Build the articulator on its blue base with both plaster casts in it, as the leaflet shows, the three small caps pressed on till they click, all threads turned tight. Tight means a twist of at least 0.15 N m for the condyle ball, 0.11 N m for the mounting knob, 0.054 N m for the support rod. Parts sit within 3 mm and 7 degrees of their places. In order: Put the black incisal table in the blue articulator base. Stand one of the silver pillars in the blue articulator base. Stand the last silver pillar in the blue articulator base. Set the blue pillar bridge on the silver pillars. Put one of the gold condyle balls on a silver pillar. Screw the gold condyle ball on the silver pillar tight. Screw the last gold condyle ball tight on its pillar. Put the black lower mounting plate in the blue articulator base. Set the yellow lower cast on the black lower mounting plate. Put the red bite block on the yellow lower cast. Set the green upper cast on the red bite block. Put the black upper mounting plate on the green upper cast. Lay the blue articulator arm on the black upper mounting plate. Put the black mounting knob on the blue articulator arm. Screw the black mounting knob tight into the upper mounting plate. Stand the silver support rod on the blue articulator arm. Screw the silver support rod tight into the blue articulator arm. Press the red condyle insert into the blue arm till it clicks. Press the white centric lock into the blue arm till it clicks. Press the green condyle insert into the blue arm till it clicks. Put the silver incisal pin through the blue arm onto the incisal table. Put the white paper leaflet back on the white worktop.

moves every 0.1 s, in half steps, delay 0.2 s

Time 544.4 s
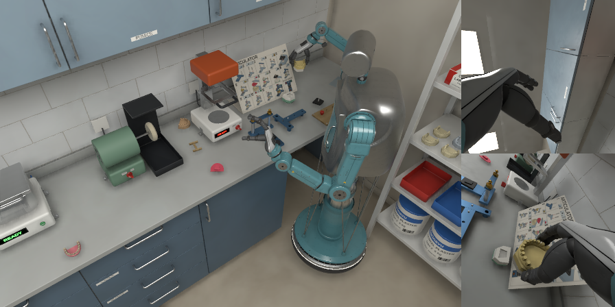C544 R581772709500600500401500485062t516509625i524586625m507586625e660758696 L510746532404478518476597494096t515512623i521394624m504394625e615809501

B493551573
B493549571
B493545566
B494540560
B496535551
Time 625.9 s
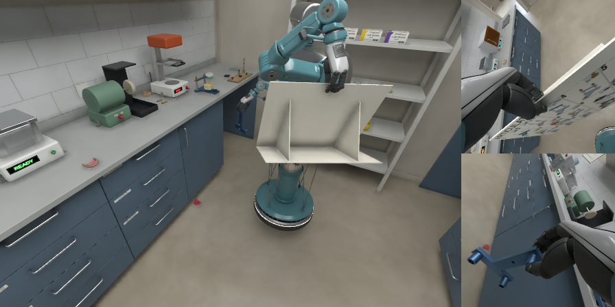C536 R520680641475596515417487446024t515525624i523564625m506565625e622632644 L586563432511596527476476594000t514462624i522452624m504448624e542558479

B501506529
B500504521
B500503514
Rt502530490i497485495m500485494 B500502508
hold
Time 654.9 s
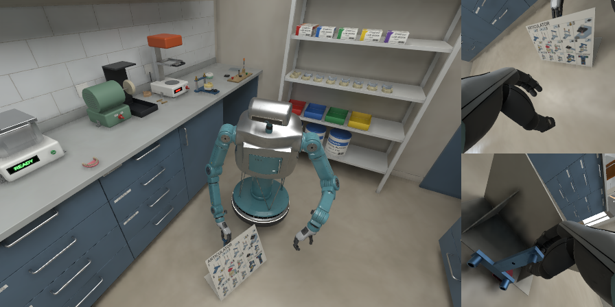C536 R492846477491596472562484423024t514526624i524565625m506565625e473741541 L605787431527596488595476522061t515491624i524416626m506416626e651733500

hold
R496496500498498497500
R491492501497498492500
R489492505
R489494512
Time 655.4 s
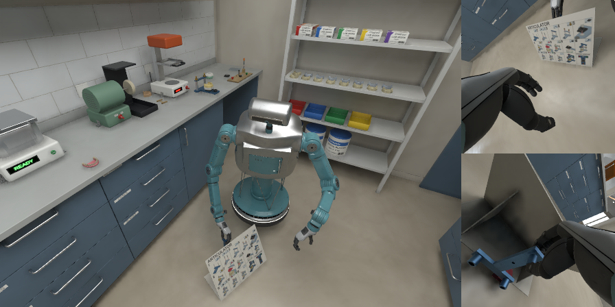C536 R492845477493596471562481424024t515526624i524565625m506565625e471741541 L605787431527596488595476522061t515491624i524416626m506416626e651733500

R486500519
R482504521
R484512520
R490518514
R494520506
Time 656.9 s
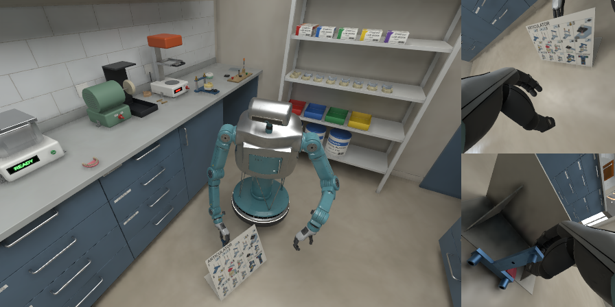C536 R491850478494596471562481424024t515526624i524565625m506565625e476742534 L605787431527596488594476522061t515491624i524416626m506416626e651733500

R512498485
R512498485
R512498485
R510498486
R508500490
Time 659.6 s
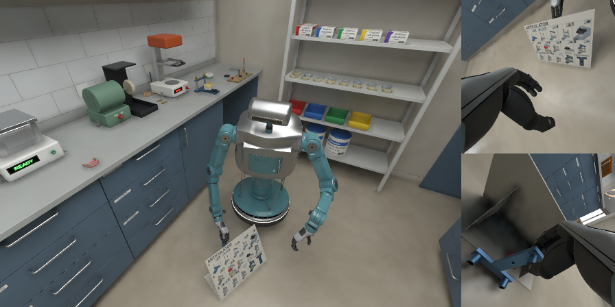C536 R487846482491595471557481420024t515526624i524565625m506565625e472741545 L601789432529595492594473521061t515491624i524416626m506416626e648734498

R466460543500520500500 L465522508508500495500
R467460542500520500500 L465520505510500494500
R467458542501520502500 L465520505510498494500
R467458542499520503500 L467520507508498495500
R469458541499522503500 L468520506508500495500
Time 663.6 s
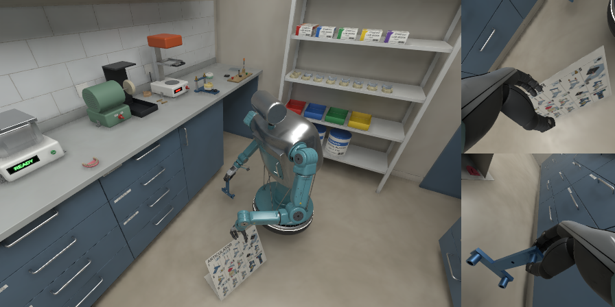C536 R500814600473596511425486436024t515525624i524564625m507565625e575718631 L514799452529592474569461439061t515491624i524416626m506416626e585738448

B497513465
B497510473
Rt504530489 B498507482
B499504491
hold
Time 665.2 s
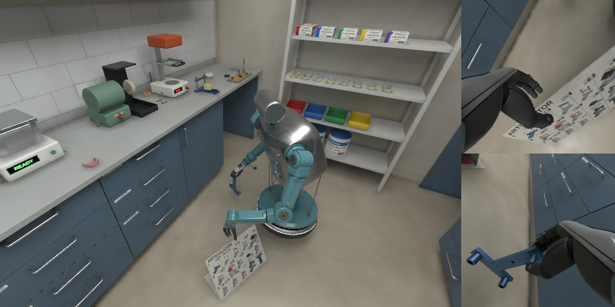C536 R512814608475596514417486446024t515526624i524564625m507565625e590718629 L503814462526592470560461430043t516480624i523422625m506424624e570739452

L502560496
L506558494
L506548494
L506538494
L502520496
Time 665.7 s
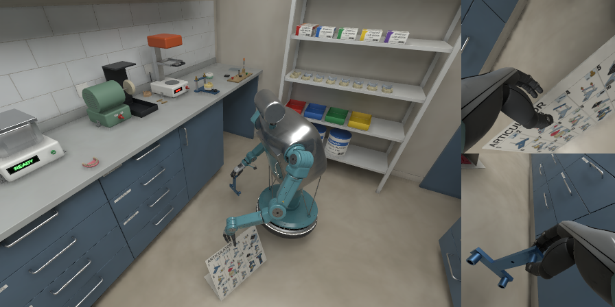C536 R512814608475596514417486446024t515526624i524564625m507565625e590718629 L504830461525592471559461429050t515486624i524421625m506421625e562738457

L502506499
hold
hold
Lt501496500i500503500m500503500
Lt501494500i500505500m500505500
Li500505500m500505500
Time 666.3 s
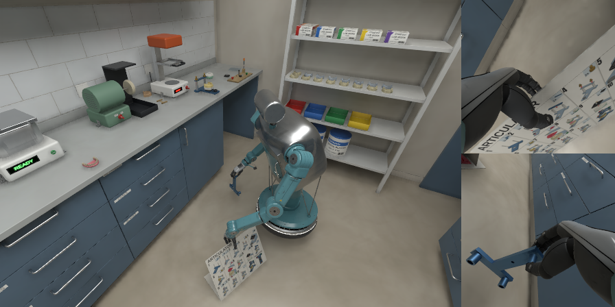C536 R512814608475596514417486446024t515526624i524564625m507565625e590718629 L504834461525592470559461429049t515485624i524421625m506421625e561738458

Lt500495500i500505500m500505500
Lt500496500i500505500m500505500
Lt500496500i500505500m500505500
Lt500496500i500505500m500505500
Lt500496500i500505500m500505500
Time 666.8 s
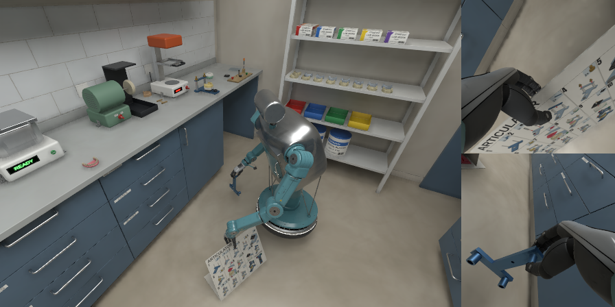C536 R512814608475596514417486446024t515526624i524564625m507565625e590718629 L504834461525592470559461429033t515477625i524430625m506430625e561738458

Lt500495500i500505500m500505500
Lt500495500i500505500m500505500
Lt500495500i500505500m500505500
Lt499495500i500505500m500505500
Lt499495500i500506500m500505500
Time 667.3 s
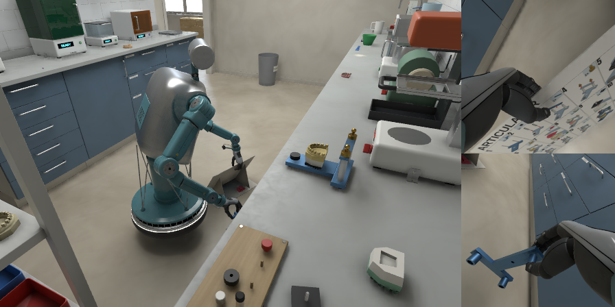C531 R503770537526596487581486557024t515526624i524564625m507565625e426674513 L506790684474592529438461569018t516470625i524438626m506438626e449693685

Lt500495500i500506500m500506500
Lt500495500i500506500m500506500
Lt500495500i500506500m500506500
Lt500495500i500505500m500505500
Lt500494499i500501499m500500499
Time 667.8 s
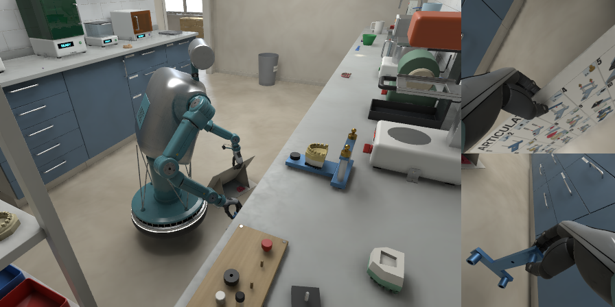C531 R503770537526596487581486557024t515526624i524564625m507565625e426674513 L506790684474592529438461569002t515463625i524446626m506446626e449693685

Lt500494498i499505498m500503498
Lt501485494i497509496m499508495
Lt503476489i496512494m499512494
Lt504473487i497511494m499511494
hold
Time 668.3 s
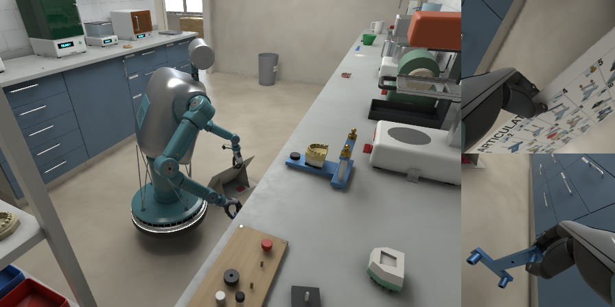C531 R503770537526596487581486557024t515526624i524564625m507565625e426674513 L505790684474592529438461569000t515462625i523450626m506449624e449693685

Lt504474488i497512494
Lt503475489
hold
Rt505530490m498484493
hold
L499498503
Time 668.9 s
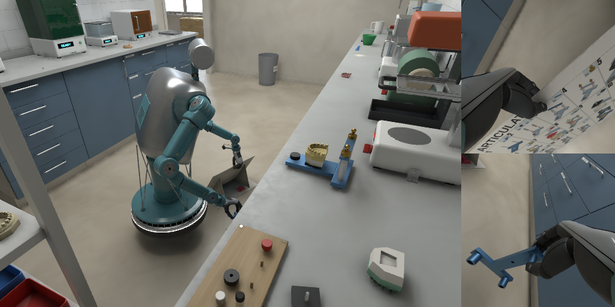C531 R503770537526596487581486557024t516525624i524565625m507565625e426674513 L505790684474592529438461569000t515460624i523448626m506448625e449693685

L497496506499500498500
Rt502530490m500486494 L491492512498500497500
L486488515496500498500
L482486520495500496500
Rt501529490i498485495 L479486524495500496500
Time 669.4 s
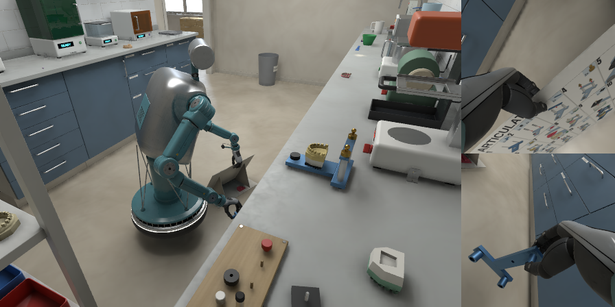C531 R503770537526596487581486557024t517525624i524565625m507564625e426674513 L504788687476593527438463569000t515460624i523448626m506448625e444694688

L477484527495500496500
L477484527493500495500
L477486527493500495500
L478488526495500496500
L481488523495500496500
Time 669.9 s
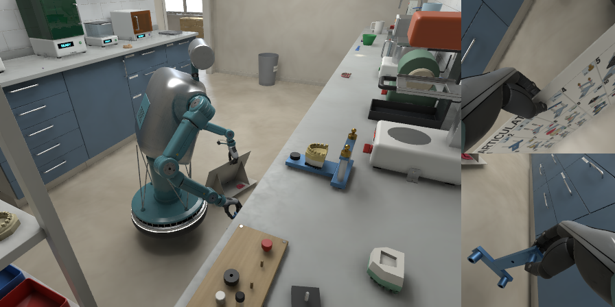C531 R503770537526596487581486557024t517525624i524564625m507564625e426674513 L498784693480596522436470571000t515461624i523448626m506448625e434695694

L483490519
L487494514497500499500
Rt501528491m499487494 L494494510
L498494504
L500492500
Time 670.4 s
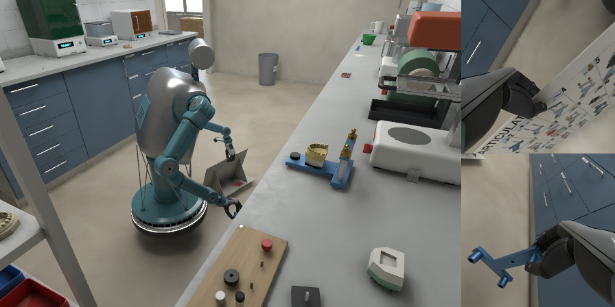C531 R503770537526596487581486557024t516525624i524564625m507564625e426674513 L494782698483597519436474572000t515461624i523448626m506448625e429694697

L500490500
L500486500
L500486500
L500486500
L500488500
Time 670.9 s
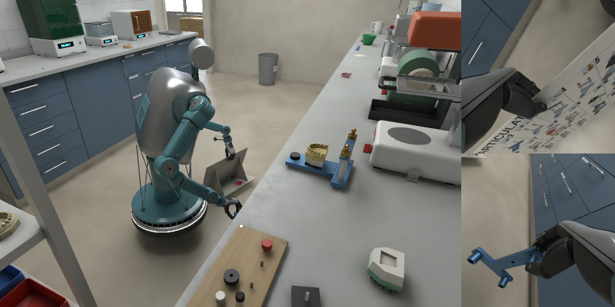C531 R503770537526596487581486557024t516525624i524564625m507565625e426674513 L494780698483597519436474572000t515461624i523448626m506448625e427694698

L500492500499500498500
hold
Lt503475489m499510495
hold
hold
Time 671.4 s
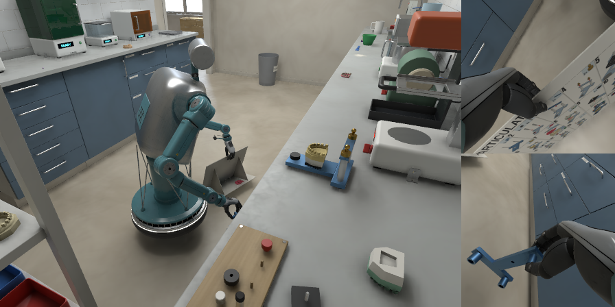C531 R503770537526596487581486557024t516525624i524564625m507565625e426674513 L494778698483597519436475572000t515461624i523448626m505448625e426694699

R500496500
R501488502e497492499 L500500500e508490493
R503478501e496484498 Le514480487
R500470500e495478496 Le519472484
R499470498e494476494 L499498498e521468485
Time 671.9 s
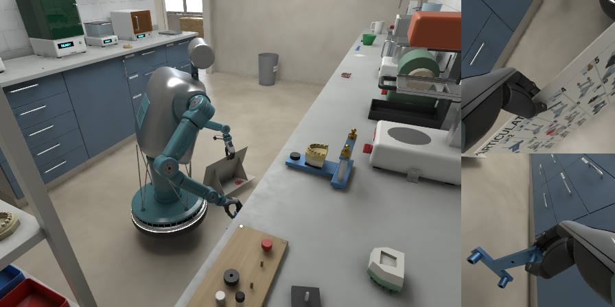C531 R504767538526596487581486557024t516525624i524564625m507565625e426672513 L494778698483597519436475572000t514460624i523448626m504448625e428692698

R500472500e495478496 Le520470486
R497480499e496482498 L500496500e515478489
Re499492498 Le509490495
hold
hold
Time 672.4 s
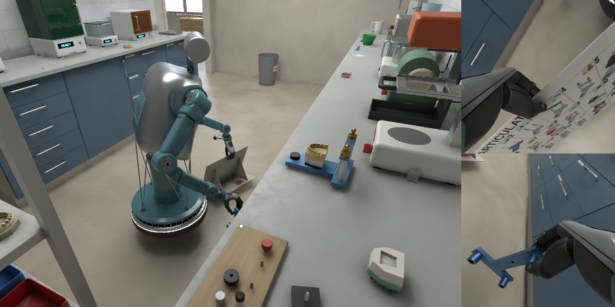C531 R503762537526596487581486557024t516525624i524564625m507565625e425667512 L494778698483597519436475572000t514460624i523448626m504448625e432685694

hold
hold
L500494500
L500488500t502476489
Rt501529490i498486495 L500480500
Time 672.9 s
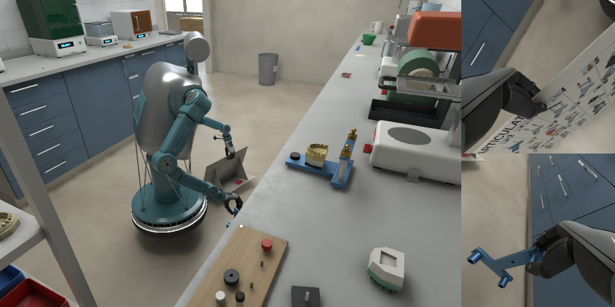C531 R503762537526596487581486557024t516525624i524564625m507565625e425667512 L494778698483597519436475572000t514460624i523448626m504448625e432685695

L500472500
L500460500
Rt502529490m499485493 L500450500
L500442500
L501432502
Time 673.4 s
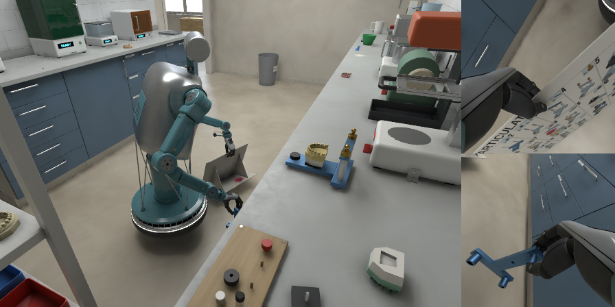C531 R503762537526596487581486557024t515525624i524564625m507565625e425667512 L494769698483597519436475572000t514460624i523448626m504448625e426685698

L500424500
L500420500
L500420500
L500418500
Rt503530490 L500418500
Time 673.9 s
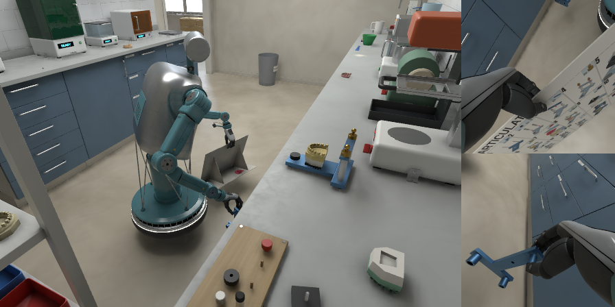C531 R503762537526596487581486557024t515525624i524564625m507565625e425667512 L494749698484597519435475572000t514460624i523448626m504448625e419682704

L501418502
L503418501
L502418499
L500422500i497514494m501509496
L500428500e510490513
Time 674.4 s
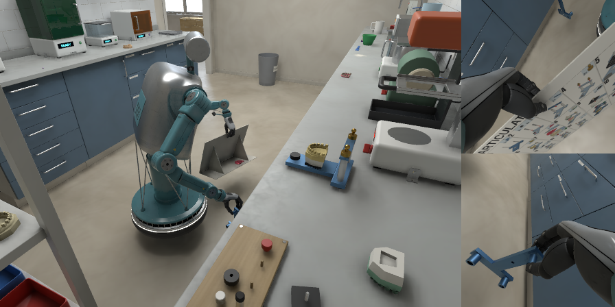C531 R503762537526596487581486557024t515525624i524564625m507565625e425667512 L494727698484597519435475572000t514460624i523448626m504448625e418678710

L500438500
L500448500
L500458500
L502466499
L500476500
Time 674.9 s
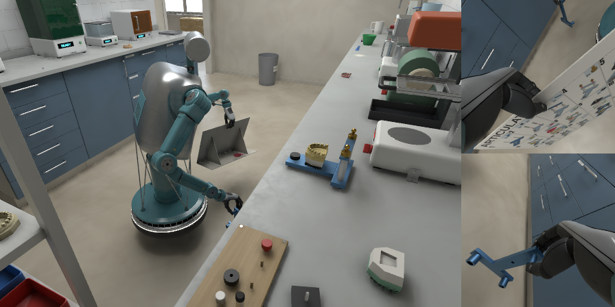C531 R503762537526596487581486557024t515525624i524564625m507565625e425667512 L494712698484597519435475572000t514460624i523449626m506448625e420675713

Rt504530490 L500484500
hold
hold
hold
R500496500
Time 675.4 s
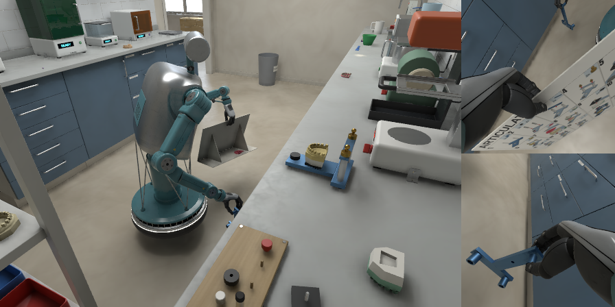C531 R503762537526596487581486557024t515525624i524564625m507565625e425667512 L494708698483597519435475572000t514460624i523449626m506448625e421675714

R500494500 L500500500
R500488500e499492498 Le499494494
R501484502e499486498 Le497486490
R501480502e496484498 Le497482490
R500476500e496482498 Le495480491
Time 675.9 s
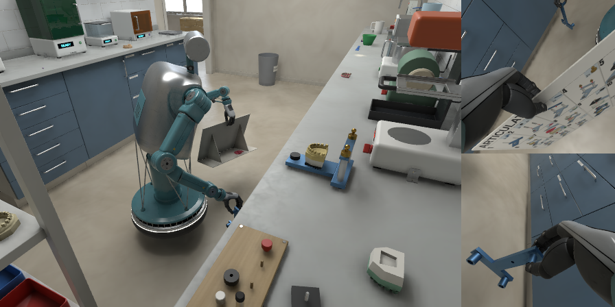C531 R503759537526596487581486557024t515525624i524564625m507565625e424666512 L494708698483597519435475572000t514460624i523449626m506448625e420673713

R500470500e495476496 Le494476490
R500466500e495474496 L500500500e495472487
R500464500e495472496 Le495468487
R500462500e494468494 Le494466485
R500460500e494466494 Le495464484
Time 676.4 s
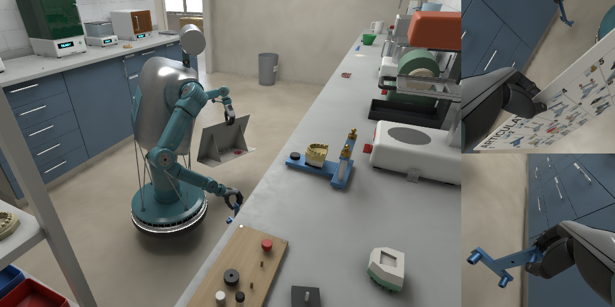C531 R504751538526596487581486557024t515525624i524564625m507565625e423659511 L494709698483597519436475572000t514460624i523449626m506448625e419666710

R500458500e494466494 Le497464483
R500456500502500499500e493464492 Le497464483
R500454500e493464492 Le499464482
R497454499e492464493 Le500462484
R497456499e494464494 Le501462486
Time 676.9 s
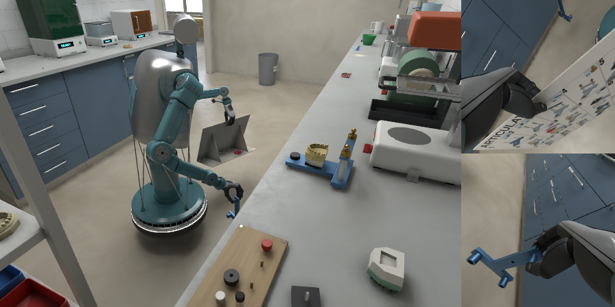C531 R504740538526596487581485557024t515525624i524564625m507565625e422650509 L494709698483597519436475572000t514460624i523449626m506448625e418657706

R500456500e494464494 Le503462485
R500458500e495464496 Le503462482
R498460501e495464496 Le505460481
R499462498e498466497 L499496498e506458483
R500466500e499468498 Le509458483
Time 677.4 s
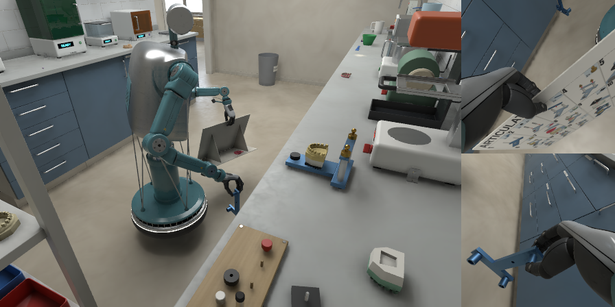C531 R503728538526596487581485557024t515525624i524564625m507565625e420640508 L494709698483597519436475572000t514460624i523449626m506448625e419646701

R500470500e499472498 Lt503476489i497513494m499510494e509464483
R500474500498500501500e498476497 Le508472486
R500476500e498480497 L502496499e507478492
R500480500e498484497 Le506482494
R500486500e499488498 L500496500
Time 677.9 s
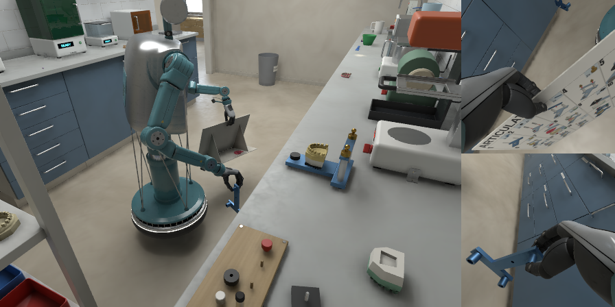C531 R503721537526596487581486557024t515525624i524564625m507565625e420633507 L494709698483597519436475572000t514461624i524449625m506448625e422637697

R498492501 L500496500
hold
hold
hold
R502494499 L500492500
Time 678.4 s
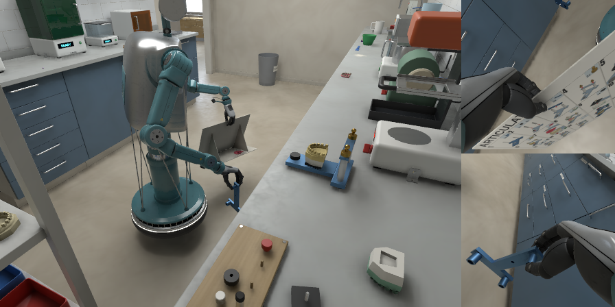C531 R503719537526596487581486557024t516525624i524564625m507565625e420632507 L494708698483597519436475572000t514461624i524449625m506448625e422635696

R504492500t504530489 L500488500
R507488500 L500480500
R510484501 L500470500
R513478502 L500458500
R518474503 L500450500
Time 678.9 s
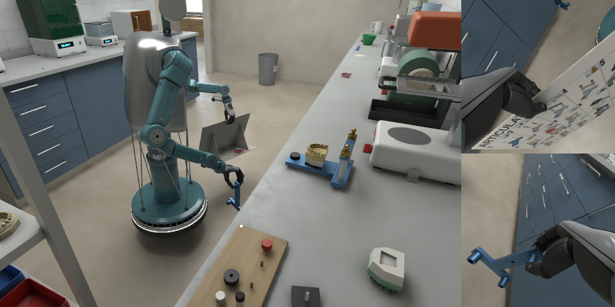C531 R505717538526596486581486557024t516526624i524565625m507565625e420631506 L494704698483597519436475572000t514461624i524449625m506448625e421635697

R521470504 L500440500
R524464505 L500432500
R525462504 L500424500
R526460506 L500420500
R529458506 L500418500
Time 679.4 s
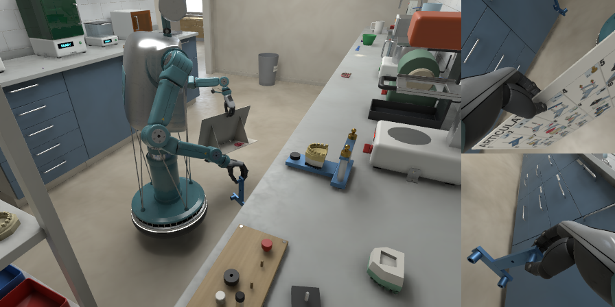C531 R510709539526596486581486557024t517526624i524565625m507565625e423630503 L494688698484597519436475572000t514461624i524449625m506448625e418633702

R531456505 L500416500
R531456505 L501416502
R530456504 L500418500
R528458505 L500418500
R528458505 L502418499t504475489m499510496
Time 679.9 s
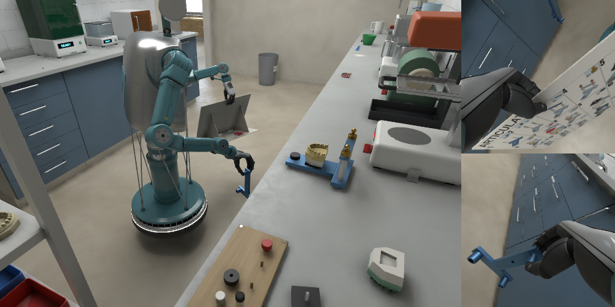C531 R518697540526596486581486557024t517526624i524565625m507565625e429628499 L494666698484597519435475572000t514461624i524449625m506448625e419628708

R526460506 L502422499
R524464505t502530489i497485495m498484493 L500428500
R521468504 L498436501e516468523
R520472502 L500446500e511462531
R517476502 L500458500e507464528
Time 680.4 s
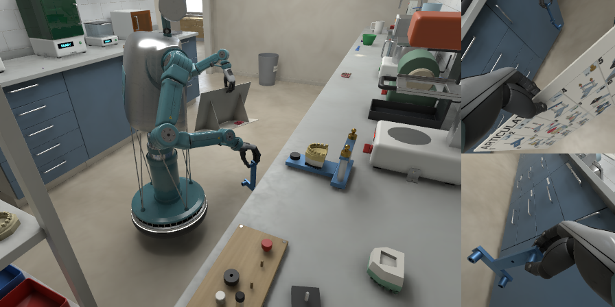C531 R525688542526596486581486557024t517526624i523565625m506565625e435627496 L494646698484597519435475572000t515461624i524449625m505448626e424622712

R513482502 L500466500e507474517
R508486502 L500476500e506482510
R504492502 L500486500e502486508
R503496501t501530489 L500492500e501492506
hold
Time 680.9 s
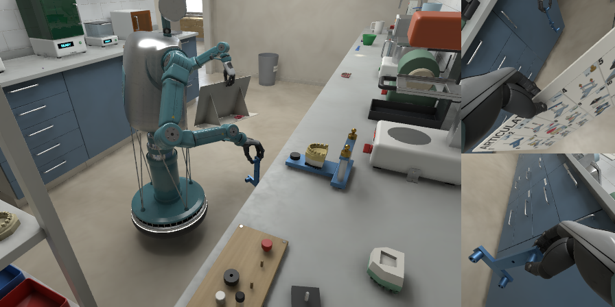C531 R528683542526596486581486557024t517526624i523565625m506565625e438627495 L494638698483597519436475572000t515461624i524449625m505448626e425615717

hold
hold
hold
hold
R498498501t500530489
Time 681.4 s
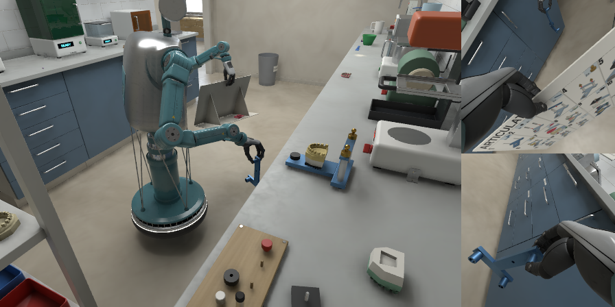C531 R529683542526596487581486557024t516526624i523565625m506565625e438627495 L494638698483597519435475572000t515461624i524449625m505448626e425615717

hold
hold
hold
R500498500 L500500500
R500494500
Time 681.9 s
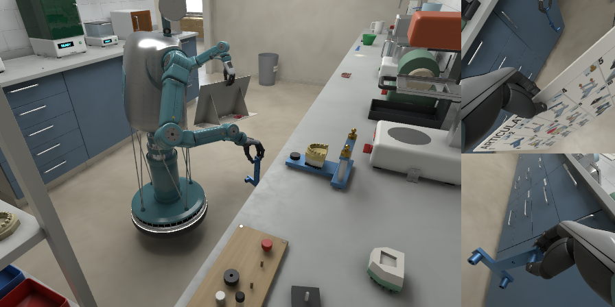C531 R528683542526596487581486557024t515526624i523565625m506565625e438627495 L494638698483597519435475572000t515461624i524449625m505448626e425615717

R500488500e500492500 Le498490497
R500482500e498486501 Le494484494
R498478501e500482500 Le493482492
R498476501e499480498 L500502500e493482492
R500472500e499476498 Le492478491
